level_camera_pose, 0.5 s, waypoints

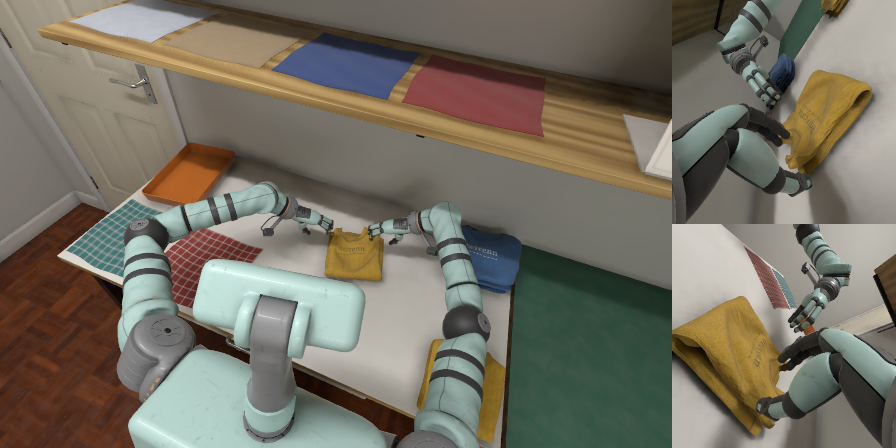R 172 762 642, -22 94 25, -96 -25 9, 48, tips 13 9 104, 18 69 105, 3 70 105. L -15 762 666, 28 94 20, -96 26 10, 48, tips 13 -9 104, 18 -69 105, 3 -70 106. Base. Camera 1641, 4 74 67, 100 -5 0
R543691411478594525404475509048t500500500i500500500m500500500 L496691416528594520404526510048t500500500i500500500m500500500 B500500500

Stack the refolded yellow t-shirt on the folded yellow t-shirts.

R543690410477594525404474509048 L496690416528594520404526510049 B518483500
